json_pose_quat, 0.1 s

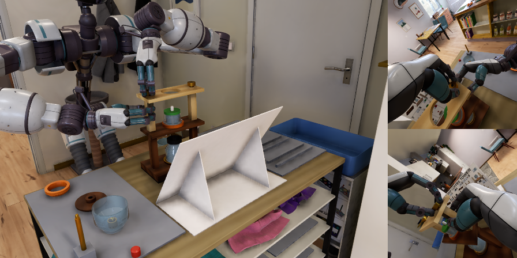R 669 -56 255, 5 100 -4, 100 -5 0, 18, tips 21 40 153, 29 78 154, 5 78 154. L 670 -45 325, 0 1 -100, -83 56 0, 18, tips 27 -39 153, 34 -80 154, 7 -75 153. Base. Camera 1548 -568 588, -72 58 -38, 64 77 -3
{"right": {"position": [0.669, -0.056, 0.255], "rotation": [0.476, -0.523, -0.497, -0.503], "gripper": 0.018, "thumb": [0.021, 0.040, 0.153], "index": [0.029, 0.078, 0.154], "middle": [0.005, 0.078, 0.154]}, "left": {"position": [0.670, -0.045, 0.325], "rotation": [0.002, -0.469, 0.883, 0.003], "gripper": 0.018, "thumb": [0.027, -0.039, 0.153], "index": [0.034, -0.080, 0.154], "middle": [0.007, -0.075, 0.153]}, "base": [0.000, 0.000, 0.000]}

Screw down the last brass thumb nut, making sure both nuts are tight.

{"right": {"position": [0.669, -0.055, 0.254], "rotation": [0.478, -0.523, -0.498, -0.500], "gripper": 0.003, "thumb": [0.026, 0.074, 0.138], "index": [0.029, 0.053, 0.145], "middle": [0.007, 0.066, 0.149]}, "left": {"position": [0.671, -0.046, 0.325], "rotation": [-0.002, -0.442, 0.897, 0.001], "gripper": 0.003, "thumb": [0.020, -0.066, 0.142], "index": [0.031, -0.063, 0.149], "middle": [0.008, -0.066, 0.149]}}
